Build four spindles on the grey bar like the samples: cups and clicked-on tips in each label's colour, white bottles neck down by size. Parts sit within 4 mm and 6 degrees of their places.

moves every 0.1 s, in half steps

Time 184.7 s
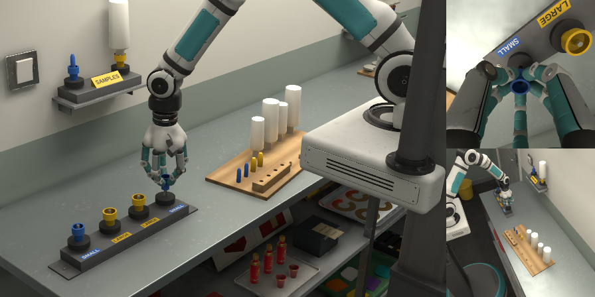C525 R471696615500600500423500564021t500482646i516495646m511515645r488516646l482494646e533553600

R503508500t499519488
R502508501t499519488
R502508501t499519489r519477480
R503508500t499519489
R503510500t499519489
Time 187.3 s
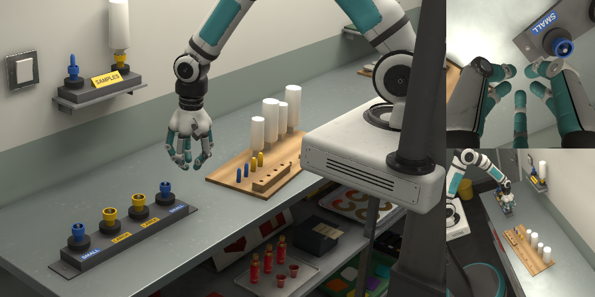C525 R487690630500600500427500568030t500476646i522493645m513518646r486518645l479493645e543546605

R579506568501508498500t500506498i493502497m495494497r505494497l508503497
R581506566501508498500t500501500i500500501m500500501r500501501l500500501
R579506568500508500500i500500501m500501501r500501501
R579508568500508500500i503499502r498503502
R577514564501508498500r499501501
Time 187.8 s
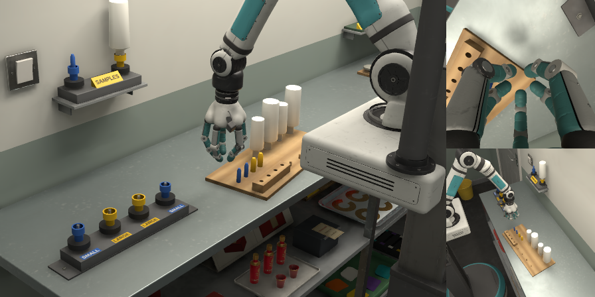C525 R509693648500600500432500573029t500477646i521493646m513518647r487518646l479493647e552543616

R569522557501506498500
R548534539
R527538521
R511526508
R503510502
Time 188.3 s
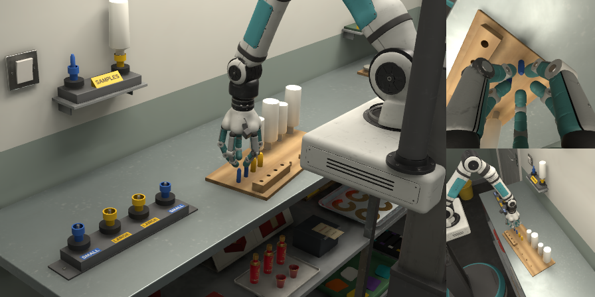C525 R518701656500600500434500575030t500477646i522493646m513519647r487518647l479493647e553547625

R503500500502502501500
hold
R501498498500500500500
hold
R503502500
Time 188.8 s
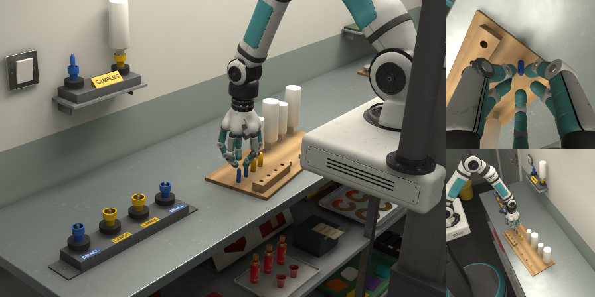C525 R517701656500600500434500575030t500477646i522493646m513519647r487518647l479493647e553547625

R503512500
R501524498
R501528498
R501526498t500502500i498501500m499498500r501498500l502501500
R502522501t500505500i496502500m497495500r503496500l505502500
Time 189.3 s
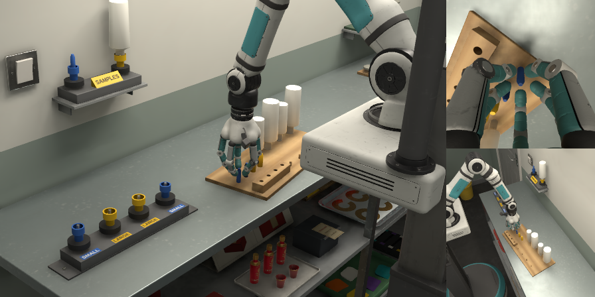C525 R517708656500600500434500575028t500478647i521493647m513518647r487518647l479493647e549552627

R503516500i496502500r503496500
R503508500t500505500i495502500m497495500r503496500l506502500
Rt500505500i495501500m497495500r503496500l506502500
Rt500505500i495501500m497495500r503496500l506502500
Rt500505500i495501500m496495500r503495500l506502500
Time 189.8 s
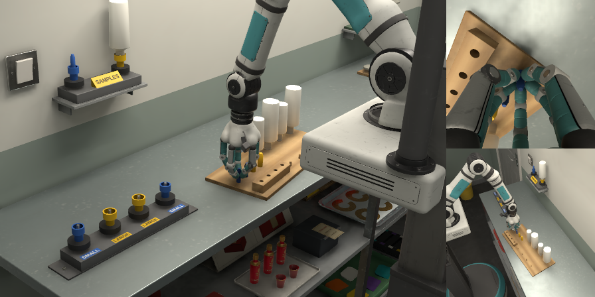C525 R517709656500600500434500575013t500486647i514495647m508511647r491512647l487496647e548553628

Rt500505500i495502500m496495499r504495500l506502499
Rt500505500i495502500m499499499r504495500l502500499
Rt500501499i498501499m498497498r502497499l504501498
Rt500509494i487504492m490487491r508489491l515505491
R502494501t500516489i477507483m484478482r514480482l525508482
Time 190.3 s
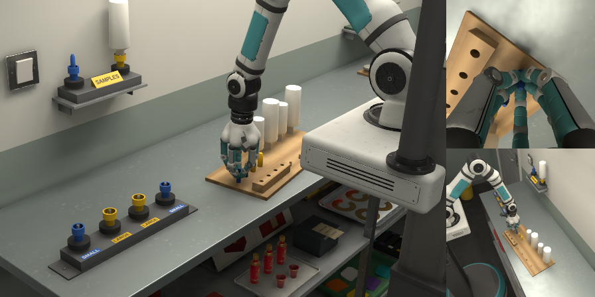C525 R517709656500600500434500575007t500488647i511496647m507509647r493509647l489496647e548553628

R500470500t500521485i471509477m481474476r518475476l531510476
R494448491i472509478r518476478
R476438472t500520487m482475477r517477478l529510477
R458440453
R441454438500498500500
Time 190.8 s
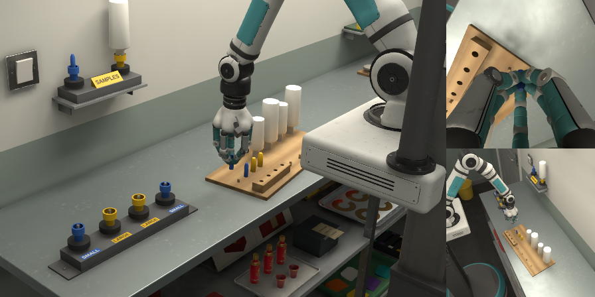C525 R510695648500600501434500575006t500489646i511497646m506509647r494508646l490497647e552545619

R433468429500496500500
R428478426500494500500
R428482423
R428484423497496500500
R429484424497496500500
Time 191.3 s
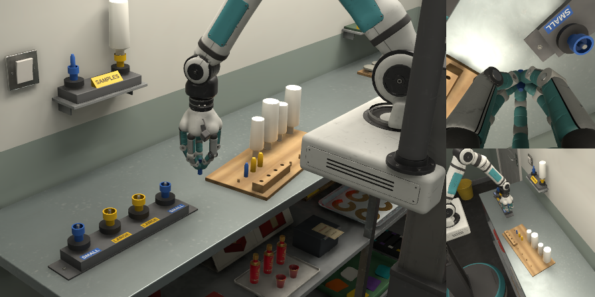C525 R490690627501600500431500572006t500489646i511497646m506509647r494508646l490497647e545544606

R429484424499496502500
R429482424499496502500
R429482424499496502500
R428484426499496502500
R428484426500496500500
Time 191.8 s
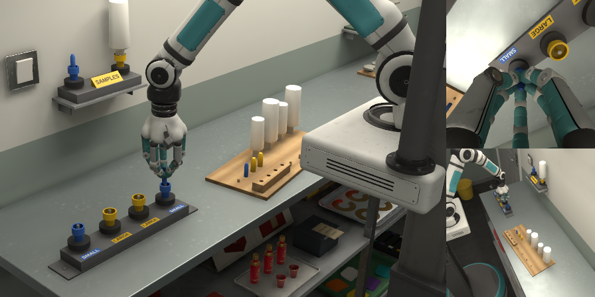C525 R469686606500600501428500569006t500489646i511497646m506509647r494508646l490497647e538548595

R429482424500496500500
R428482423499496502500
R429484424499496502500
R429484424499496502500
R428482426499496502500
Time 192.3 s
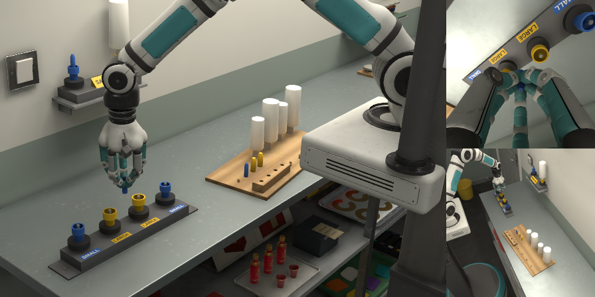C525 R448682584500600501425500567006t500489646i511497646m506509647r494508646l490497647e530555585

R428484426499494502500
R429490424499494502500
R433502427
R441516435
R460534457
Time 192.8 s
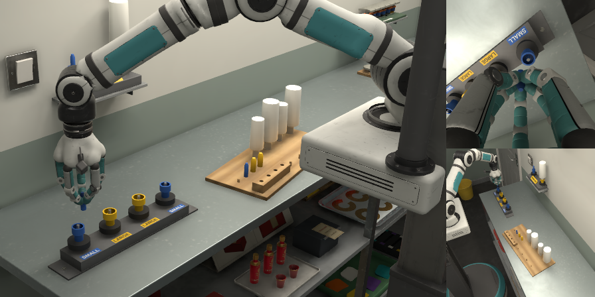C525 R429683565500600500423500564006t500489646i511497646m506509647r494508646l490497647e520571575

R481540478
R496526492
R501508498
hold
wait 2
R503500502
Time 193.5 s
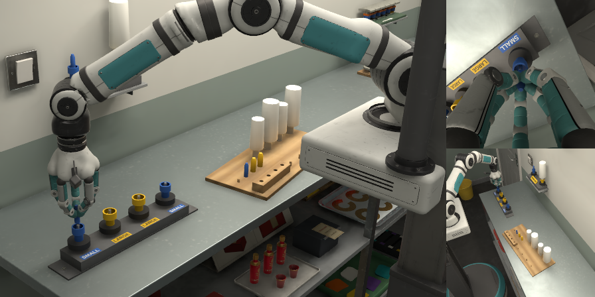C525 R427689563500600500423500564006t500489646i511497646m506509647r494508646l490497647e517577574

R505504504
R505508504i472508478l528511478
R503508502
R504508501
R503506500
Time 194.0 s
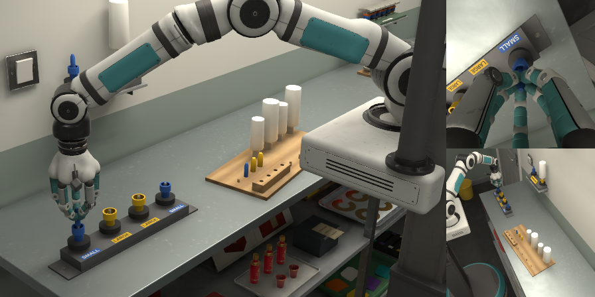C525 R427691564500600500423500564006t500489646i511496646m506509647r494508646l490497647e517578574

R503504500
hold
hold
R504508501t500523483i468509472m480471471r520473472l533512471
R506514499t500532473i459513456m474463454r526465455l542515454
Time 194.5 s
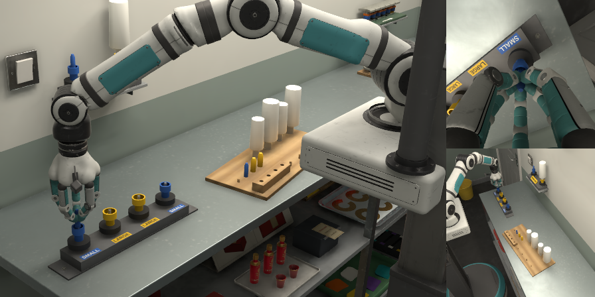C525 R427692564500600500423500564005t500489646i510496646m506508647r494508646l490497647e516579574

R506518499t500533472i458513454m473462452r526464453l543515452
R506518499t500533472i458513454l544515452
R507522500t500532472m473462451r526464453l543514452
R509526502
Ri458514454l544513451
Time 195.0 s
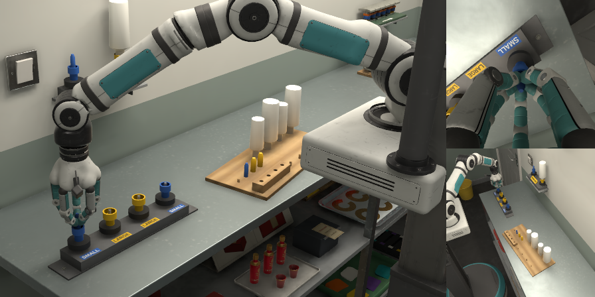C525 R428694564499600500423499564005t500490645i510497645m507508647r494508646l491497646e516580574

R507516500
R506508499
R503500500
R503498500
hold
R504498501
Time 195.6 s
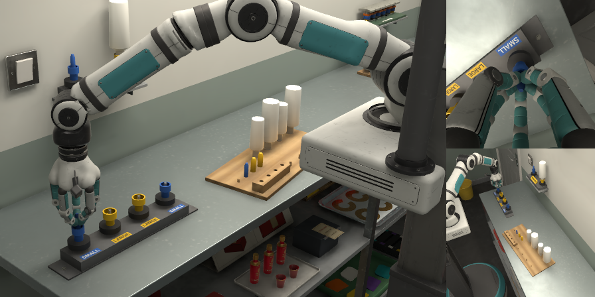C525 R428694564500600500423500564005t500490645i510497646m507508647r494508646l491497646e516580574

hold
Rt500526480i465511468m477469466r522470467l537512466
Rt500510494i486504491m491487491r509488491l515505491
Rt500499500i500500501m500499500r500499500l501500500
Ri501500500m501500500r500501500l500500499
Rt500500499m500500499r500500499l500500499
Rt500500499i500500499m500500499r500500499l500500499
Rt500498499i502500499m501502499r499502499l498500499
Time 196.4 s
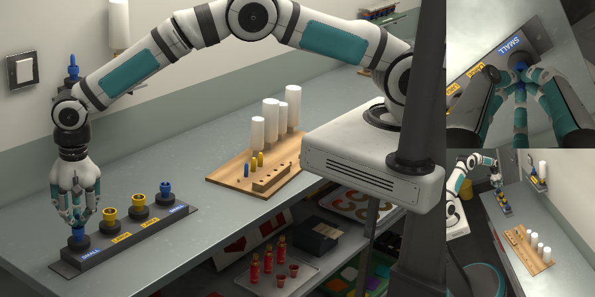C525 R428694564500600500423500564010t500487646i513496646m508511647r493511647l488496647e516580574

Rt500493500i506498499m505507499r496506499l492498499
Rt500491500i507498499m505507499r495507499l491497499
Rt500495501i505498500m503505500r496505500l493497500
Ri503499501r498502501l498499501
Ri501500501m500500501
Ri500500501
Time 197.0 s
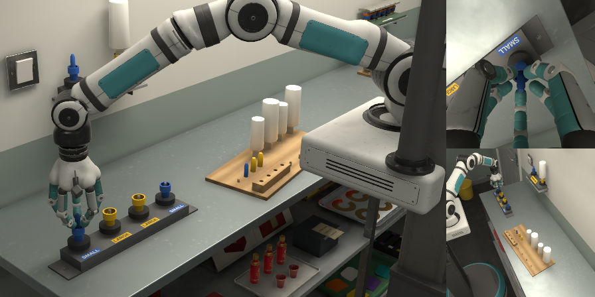C525 R428694564500600500423500564025t500480646i519494646m512517647r488516646l481494647e516580574

hold
hold
R503470500
R506444502
R516434515
R531442531t500498500i502499500m501501499r499502500l498499500
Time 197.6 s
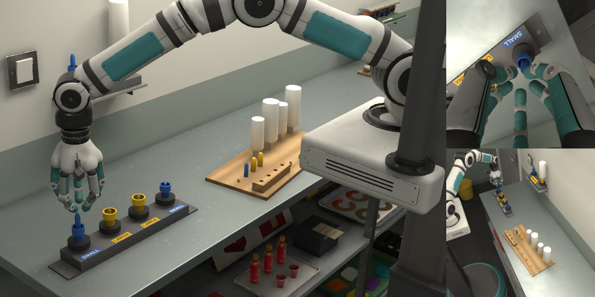C525 R430683566500600500423500564025t500480646i519494647m512516647r488516646l481494647e519573575

R549458552501502498500t500497500i503499500m502503499r498503500l497499500
R564476568503506500500l497499500
R567490573502516501500m501502500
R569500572503524502500
R572504574504522501500
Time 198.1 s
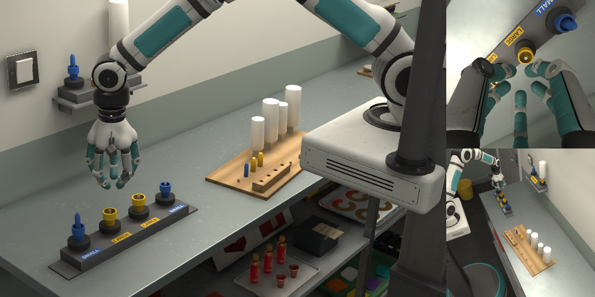C525 R447680584499600502433497574031t500477646i522493647m514519646r486519646l478493647e528557583

R574504578504518501500
R576506582504516501500
R576506582503514500500
R576506582502514501500
R575506579503516502500
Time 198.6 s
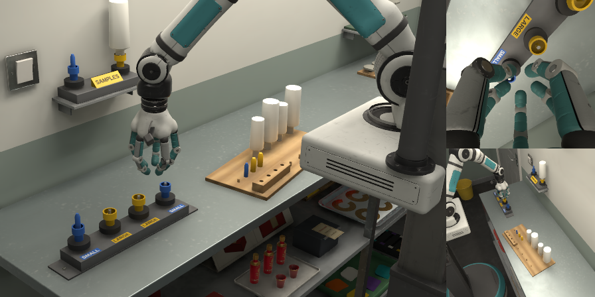C525 R467682607498600505444495583031t500477646i522493647m514519646r486519646l478493647e538547592

R575506579504516501500
R574506581503516500500
R576506582503516500500
R577506581504516501500
R575506580504516501500
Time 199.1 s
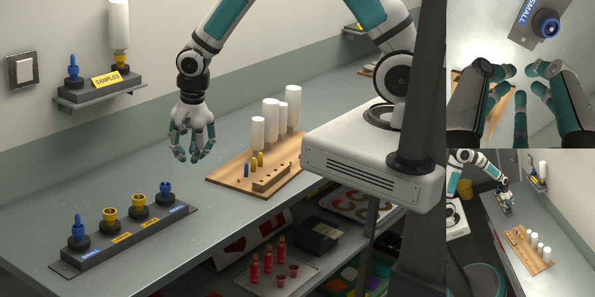C525 R487684630498600508458492590031t500477646i522493647m514519646r486519646l478493647e547542602

R574506581503516502500
R576506582502514501500
R576504582503514500500
R575506580504516501500
R575506580504516501500
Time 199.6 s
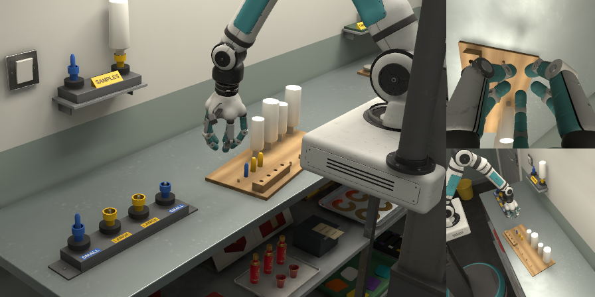C525 R508686652498599510472490595031t500477646i522493647m514519646r486519646l478493647e555540612

R574506581504516501500
R572506580504516501500
R567508568504522501500
R558510559504524501500
R557522561503514500500
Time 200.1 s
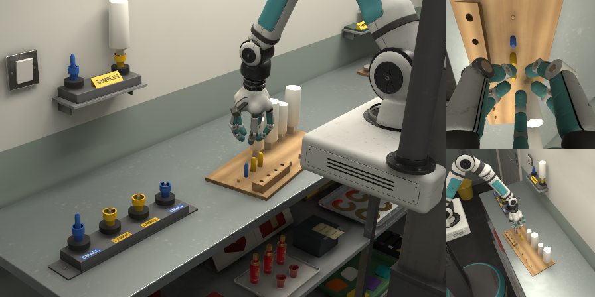C525 R526689672499599513490487599031t500477646i522493647m514519646r486519646l478493647e562540622

R559534565
R545546549502502501500
R525550527
R510534510
R502512501
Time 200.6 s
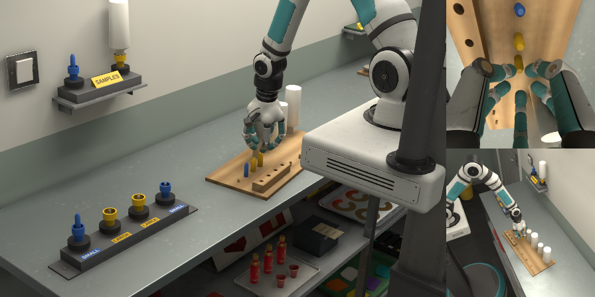C525 R534700682499599514491486599031t500477646i522493647m514519646r486519646l478493647e562548634

R501500498
hold
hold
hold
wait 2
R500500497
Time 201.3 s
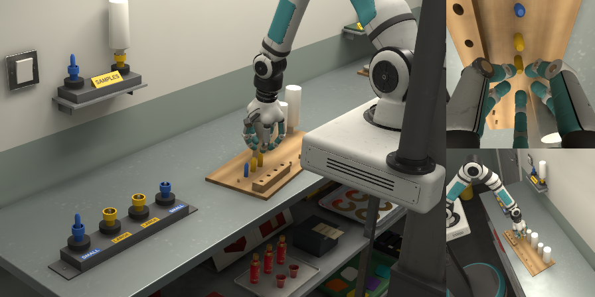C525 R534700681499599514491486599031t500477646i522493647m514519646r486519646l478493647e562548634

hold
R501498498
hold
hold
R503512500
R501526498
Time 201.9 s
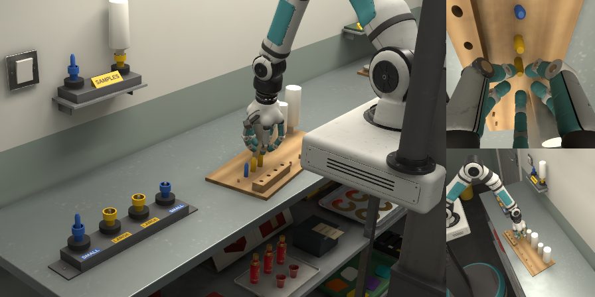C525 R533702681499599514491486599031t500477646i522493647m514519646r486519646l478493647e562549635

R500530500
R500526500t500501500i498500500r501499500l502501500
R503522500t500504500i495501500m498497500r503496500l505502500
R503518500
Rt500504500i495502500m498497500r503496500l505502500
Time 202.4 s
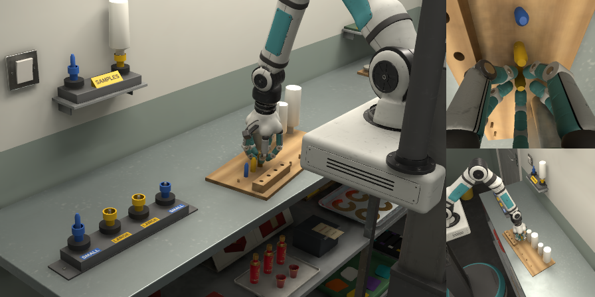C525 R533709681499599514491486599025t500480646i518494647m512517646r488516647l482494647e559554638

Rt500504500i495502500m498497500r503496500l505502500
R501498498t500504500i495502500m498497500r503496500l505501500
Rt500504501i495502500m498497501r503496500l506501500
Rt500504500i494502499m497496500r503495499l506502499
Rt500505500i499500499m497496500r503495500l501500499
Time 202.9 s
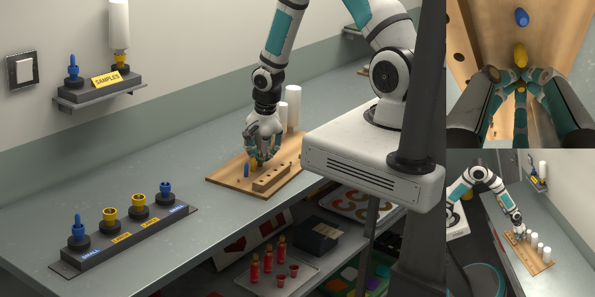C525 R533709681499599514491486599014t500485647i514496648m509513647r492512647l487496648e559554638

Rt500500499m497495500r500499500
Rm498497500
Rt500509495i486504493m493491494r508489493l514504493
Rt500518491i476508486m488483486r514481485l524508485
Rt500518490i476507485m488483485r514481484l524508484
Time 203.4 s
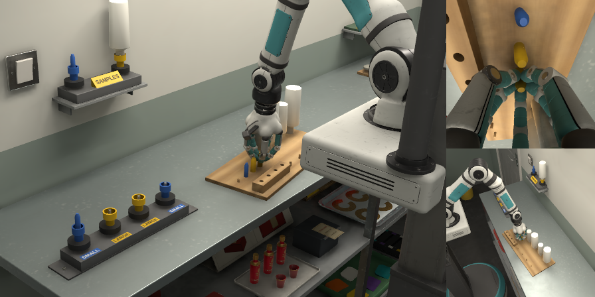C525 R533709681499599514491486599010t500487647i512497647m507510647r492510647l488496647e559554639

Rt500516491i478506486m489484486r513482485l523507485
hold
hold
Rl522507486
R502494501
R500472500
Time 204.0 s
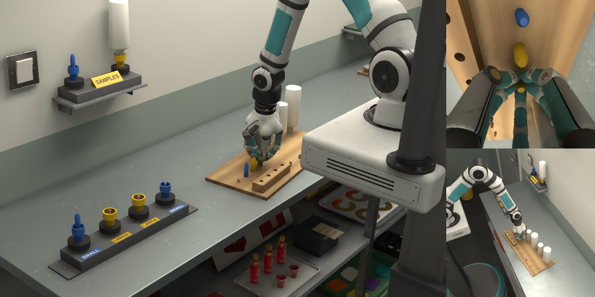C525 R533708681499599514491486599010t500487647i512497647m507510646r493510647l488497647e559554638

R496446495t500516490i477506484m488483486r514481484l523507484
R480430477t500518489i474507482m486480484r515479482l526508482
R464426455
R447438437t500519488i473507481m486480483r516478481l527508481
R437456427498496499500t500521486i470507478m484477480r517476478l529509478
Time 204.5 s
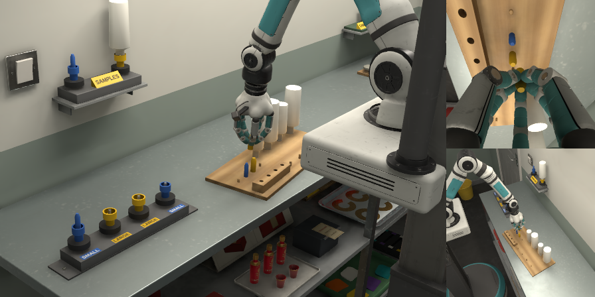C525 R523691670499599514491486599009t500487646i512497647m507510646r493510647l488497647e561542625

R437472427498484499500
R442482431500472500500
R440486430499470502500
R434488425499472502500
R430488420499476502500
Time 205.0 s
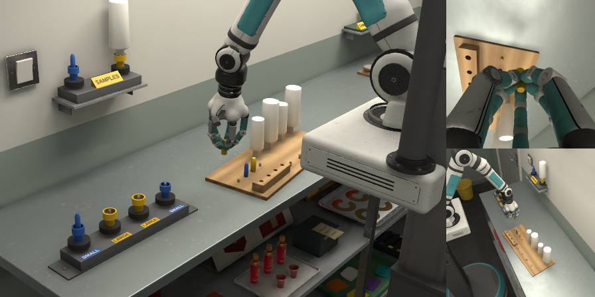C525 R505687650496599514467486593009t500487646i512497647m507510646r493510646l488497647e555539613

R429488419499480502500
R430488420500482500500
R430488420500482500500
R430488420499482502500
R430488420497482500500
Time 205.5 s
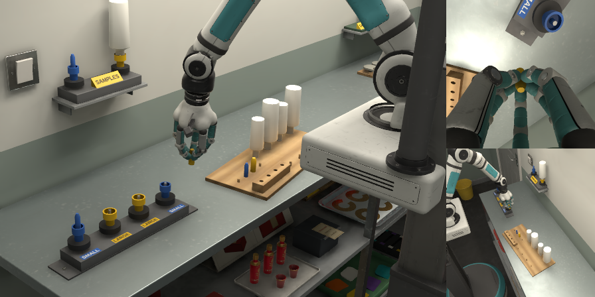C525 R484684627494599513451486586009t500487646i512497647m507510646r493510646l488497647e548540601

R430488420497482500500
R430488420499482502500
R430488420499482502500
R429486421499482502500
R429488421500482500500
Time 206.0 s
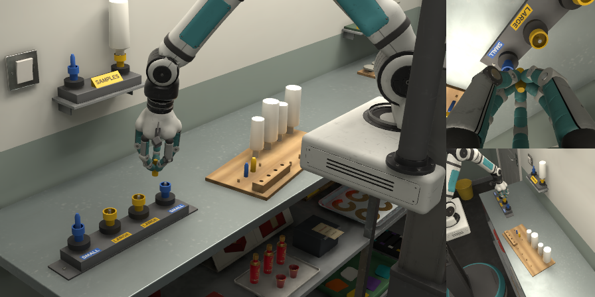C525 R464681605492599511437486576009t500487646i512497647m507510646r493510646l488497647e541545591

R434488422500480500500
R443492432499476502500
R452496444499474502500
R447506440499482502500
R444518435
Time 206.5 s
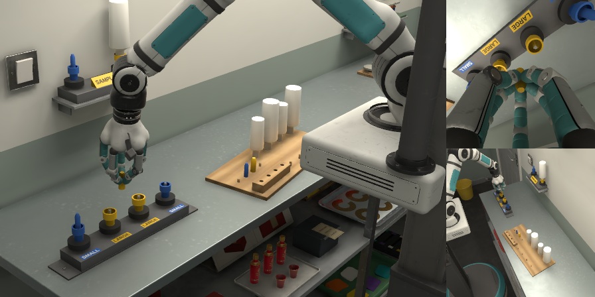C525 R447681586490599509424486563009t500487646i512497647m507510646r493510646l488497647e533552583

R459534451
R478542473
R494530491
R501512498
hold
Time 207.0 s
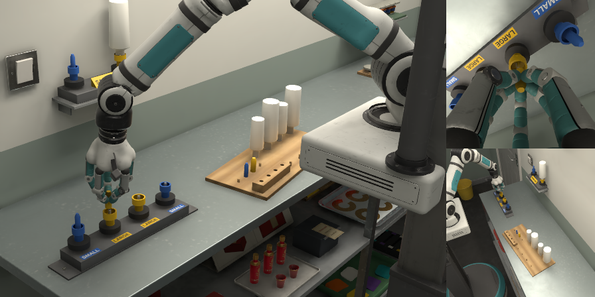C525 R442689581490599509424486564009t500487646i512497647m507510646r493510646l488497647e526560579

hold
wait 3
R505496504
hold
Ri470506478m484477479r516475478l529508478
hold
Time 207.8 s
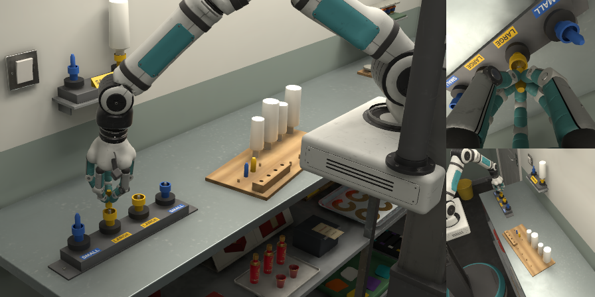C525 R442689581489599509424486564009t500487646i512497647m507510646r493510646l488497647e526560580

hold
R503500500498500496500
R503504500493500492500
R503508500493500492500
R503508500
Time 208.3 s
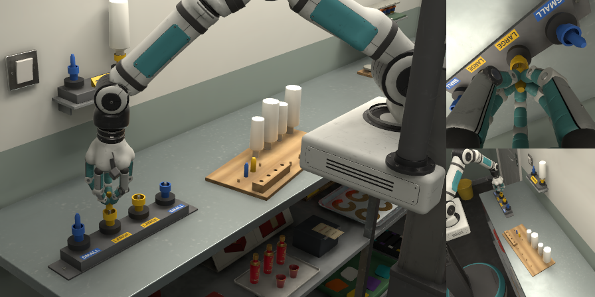C525 R442690581494600506424491564009t500487646i512496647m507510646r493510646l488496647e525562580

R503508500
R504506501
R504504501
hold
hold
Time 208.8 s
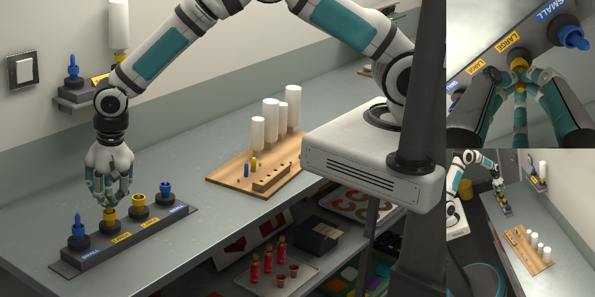C525 R442691581494600506424492564009t500487646i512496647m507510646r493510646l488496647e524563581

R504508501t499525482i466508473m482474474r519472473l534510472
R504514501t499533472i457511456m476466458r525464456l543513455
R504518501t499534470i456512454m475465456r526463454l544513453
R507518500i456512453
R507524500i456512454l544513453
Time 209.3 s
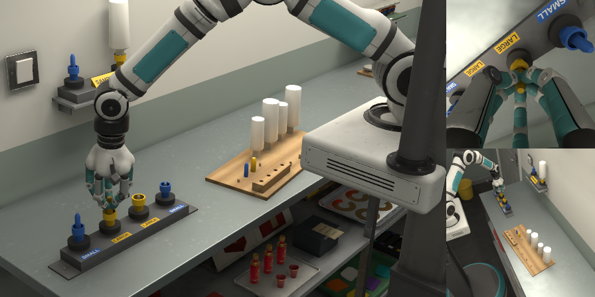C525 R442693581493600506424491564008t500488646i511497646m507510645r493510646l488497646e523564580

R507528500
Ri456514453m475465456r527464453l544514452
hold
R504510501
R504500501t500526480i463511467m479471469r522469467l537511467
R503500500t500510494i485504491m492488491r509488491l515504491
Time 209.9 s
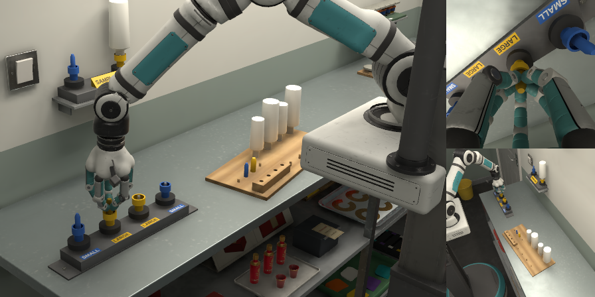C525 R442694581494600506424492564008t500488645i512498646m507510645r493510646l488497646e523565580

Rt500499500i499500500m500499500r500499500l501500500
R504500501i500500499m500501500r500501500l499500500
Ri500500499
Rt500500499i500500499m500500499r500500499l500500499
Rt500498499i502499499m501501499r499501499l498500499
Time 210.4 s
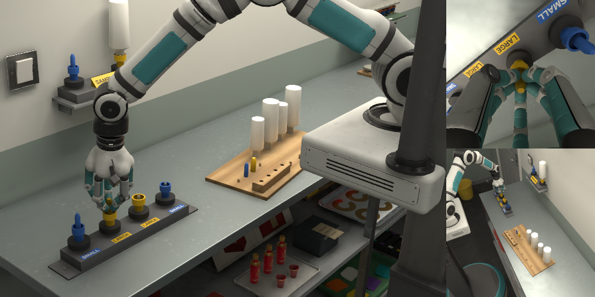C525 R442694581494600506424492564014t500486646i514497646m508512646r491512647l486496647e523565580

Rt500493500i507497500m504505500r496505499l493498499
Rt500492500i508496500m505506500r496506499l493497499
Rt500495501i505497501m504504501r497505500l495497500
Rt500499501r499502501
Rm500500501l500500501
Ri499500500
hold
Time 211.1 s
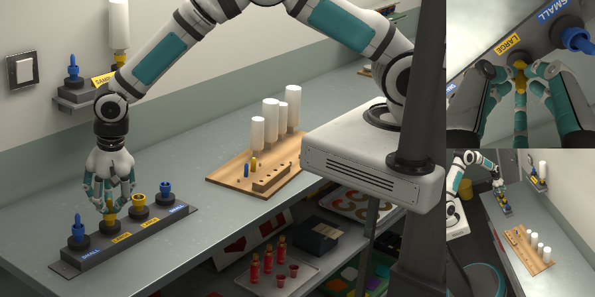C525 R442694581494600506424492564026t500479647i520493647m512517647r488517647l480494647e523565580

hold
R503470500
R505444504
R516436515
R531442529t500498500i501500500m501501500r499501500l499499500
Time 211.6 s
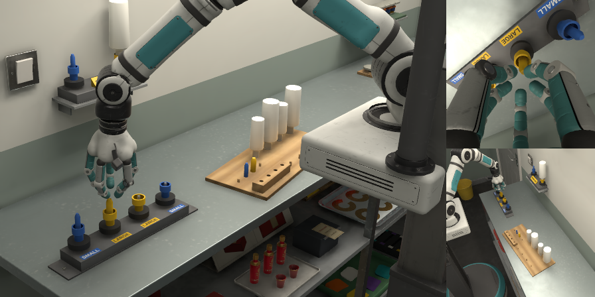C525 R444684583494600506424492564026t500479647i520493647m512517647r488517647l480494647e527559581

R551460551i502500500l498499500
R570478570498502499500
R578494579498506496500m501501500r499501500
R578504579498506496500
R578510579498506499500
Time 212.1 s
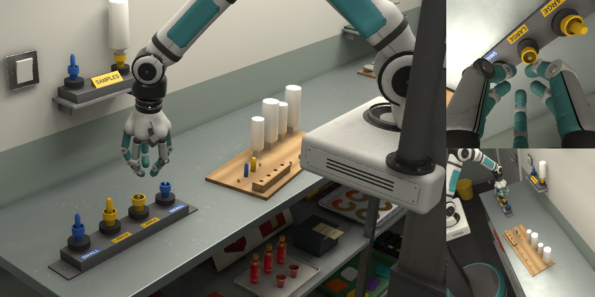C525 R463681602495600504426494567030t500477647i522493647m513518647r487518647l478493647e538547590

R578508579498504499500
R578508579500504497500
R578510579500504497500
R578510579500504497500
R578508579498504499500
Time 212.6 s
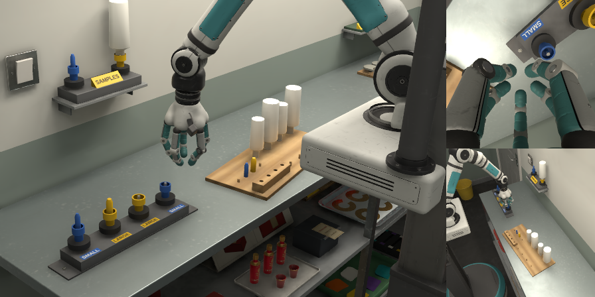C525 R484684625497600503428496570030t500477647i522493647m514519647r487519647l478493647e546542601

R579508578498504499500
R581510579500506497500
R578510579
R577508581500504497500
R578510579498506496500
